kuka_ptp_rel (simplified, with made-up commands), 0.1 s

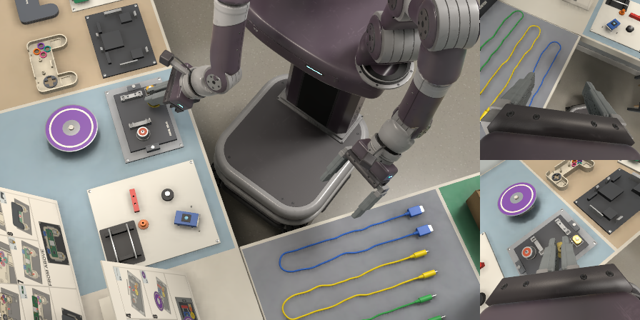R joints -27 -6 84 76 113 -51 147, 395 -199 57, 32 -64 -70, -90 -44 -1, 12. L joints 43 4 36 138 123 41 -3, 342 285 106, 66 -14 -74, -28 -96 -7, 94. Torso joints 685. Base. Camera 938 395 1521, -34 -21 -92, -61 79 4

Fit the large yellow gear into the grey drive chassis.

R: PTP_REL {A1 0.00, A2 0.47, A3 0.30, A4 -0.39, A5 -0.28, A6 0.14, A7 0.45}
R: GRIP(0.0)
